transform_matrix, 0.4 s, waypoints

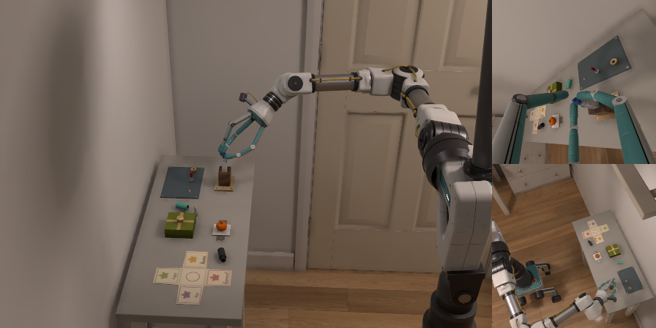R 645 -452 120, 66 51 -55, -44 -33 -84, 16, tips 0 -18 200, 11 6 200, -11 6 200. Base. Camera 502 1375 1301, 3 -83 -56, -100 -4 0
matrix: 0.608 -0.438 0.662 0.645 -0.794 -0.328 0.512 -0.452 -0.008 -0.837 -0.547 0.120; gripper: 0.016; thumb: 0.000 -0.018 0.200; index: 0.011 0.006 0.200; middle: -0.011 0.006 0.200
base: 0.000 0.000 0.000

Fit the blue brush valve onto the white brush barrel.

matrix: 0.608 -0.438 0.662 0.645 -0.794 -0.328 0.512 -0.452 -0.007 -0.837 -0.547 0.116; gripper: 0.001; thumb: 0.000 -0.019 0.200; index: 0.009 0.007 0.199; middle: -0.009 0.007 0.199
